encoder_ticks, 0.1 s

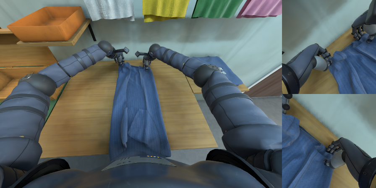R joints 77 13 -84 51 62 -53 36, 738 -70 818, -5 6 -100, 99 15 -4, 33, tips 15 23 124, 21 71 125, 4 72 125, -12 71 122, -28 73 110. L joints 77 28 -77 75 52 -58 45, 711 107 881, 8 -9 -99, -99 14 -9, 0, tips 15 -45 121, 21 -58 125, 4 -56 124, -12 -53 122, -28 -55 109. Torso joints 616. Base. Head -3 54. Camera 122 -3 1317, 58 -3 -81, -5 -100 0
2929,2201,1096,2623,2754,1444,2453,33,15,23,124,21,71,125,4,72,125,-12,71,122,-28,73,110,2922,2363,1168,2898,2643,1391,2559,0,15,-45,121,21,-58,125,4,-56,124,-12,-53,122,-28,-55,109,616,0,0,2048,2016,2668

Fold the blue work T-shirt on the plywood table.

2926,2201,1095,2622,2756,1441,2452,21,16,34,122,21,65,124,4,69,124,-12,66,122,-27,69,110,2922,2362,1168,2896,2644,1391,2558,0,17,-55,117,20,-48,121,5,-54,123,-12,-53,122,-28,-55,109,615,0,0,2048,2017,2668
